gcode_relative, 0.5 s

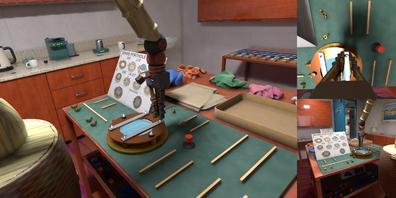R 569 -12 101, 0 0 -100, 1 -100 0, 14. Base. Camera 109 -586 487, 53 75 -40, 79 -61 -8

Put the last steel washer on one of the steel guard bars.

G91 G1 X-0.1 Y-0.1 Z-7.1 A0.0 B0.0 C0.0 S12.0
